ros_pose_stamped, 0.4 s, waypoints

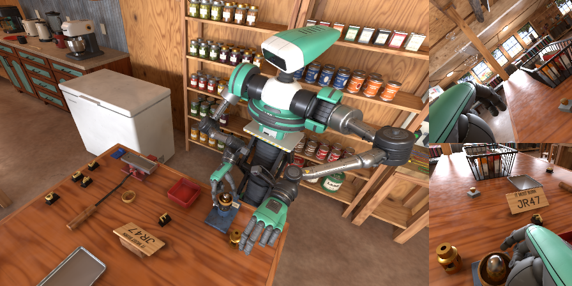R 491 59 105, 26 56 -79, 91 -42 0, 48, tips 15 4 125, 15 90 126, 6 43 74, -10 40 66, -21 39 60. L 657 251 242, 58 3 -81, -81 -4 -58, 46, tips 15 -16 124, 24 -77 125, 6 -77 125, -10 -40 66, -22 -39 59. Base. Camera 944 328 794, -62 -47 -62, -64 77 6
right_pose: {position: {x: 0.4911, y: 0.0595, z: 0.1049}, orientation: {x: -0.796, y: -0.509, z: -0.275, w: 0.178}}
right_gripper: {position: 0.0477}
right_thumb: {thumb_x: 0.0154, thumb_y: 0.0039, thumb_z: 0.1246}
right_index: {index_x: 0.0153, index_y: 0.0901, index_z: 0.1258}
right_middle: {middle_x: 0.0063, middle_y: 0.0430, middle_z: 0.0738}
right_ring: {ring_x: -0.0097, ring_y: 0.0402, ring_z: 0.0661}
right_little: {little_x: -0.0213, little_y: 0.0391, little_z: 0.0596}
left_pose: {position: {x: 0.6567, y: 0.2505, z: 0.2420}, orientation: {x: -0.689, y: 0.658, z: -0.209, w: 0.223}}
left_gripper: {position: 0.0460}
left_thumb: {thumb_x: 0.0151, thumb_y: -0.0161, thumb_z: 0.1243}
left_index: {index_x: 0.0239, index_y: -0.0769, index_z: 0.1251}
left_middle: {middle_x: 0.0059, middle_y: -0.0773, middle_z: 0.1248}
left_ring: {ring_x: -0.0098, ring_y: -0.0403, ring_z: 0.0657}
left_little: {little_x: -0.0215, little_y: -0.0394, little_z: 0.0594}
base: {forward: 0.0000, left: 0.0000, turn_left: 0.000}

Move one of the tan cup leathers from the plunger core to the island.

right_pose: {position: {x: 0.4911, y: 0.0589, z: 0.1051}, orientation: {x: -0.796, y: -0.508, z: -0.275, w: 0.177}}
right_gripper: {position: 0.0266}
right_thumb: {thumb_x: 0.0155, thumb_y: 0.0156, thumb_z: 0.1247}
right_index: {index_x: 0.0153, index_y: 0.0770, index_z: 0.1258}
right_middle: {middle_x: 0.0063, middle_y: 0.0430, middle_z: 0.0739}
right_ring: {ring_x: -0.0098, ring_y: 0.0402, ring_z: 0.0666}
right_little: {little_x: -0.0210, little_y: 0.0389, little_z: 0.0601}
left_gripper: {position: 0.0456}
left_thumb: {thumb_x: 0.0151, thumb_y: -0.0164, thumb_z: 0.1243}
left_index: {index_x: 0.0238, index_y: -0.0768, index_z: 0.1251}
left_ring: {ring_x: -0.0098, ring_y: -0.0403, ring_z: 0.0653}
base: {forward: 0.0000, left: 0.0001, turn_left: 0.000}
